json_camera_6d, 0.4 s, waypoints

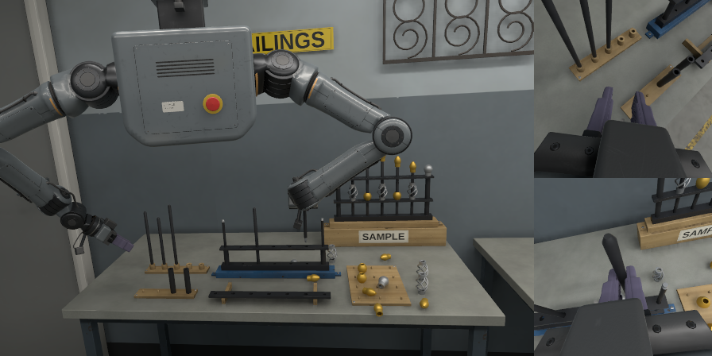R 132 101 1422, 14 27 95, 99 -3 -13, 11. L -488 235 1405, 63 55 54, 56 16 -81, 29. Base. Camera 1468, -6 -97 -24
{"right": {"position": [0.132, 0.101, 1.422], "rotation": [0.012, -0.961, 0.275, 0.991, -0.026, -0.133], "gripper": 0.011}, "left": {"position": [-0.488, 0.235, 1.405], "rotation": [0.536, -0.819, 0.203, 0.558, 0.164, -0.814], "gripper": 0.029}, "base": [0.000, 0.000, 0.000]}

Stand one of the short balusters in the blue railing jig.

{"right": {"position": [0.136, 0.143, 1.431], "rotation": [0.011, -0.961, 0.276, 0.991, -0.027, -0.133], "gripper": 0.000}, "left": {"position": [-0.488, 0.235, 1.405], "rotation": [0.536, -0.819, 0.203, 0.558, 0.164, -0.814], "gripper": 0.029}, "base": [0.000, 0.000, 0.000]}
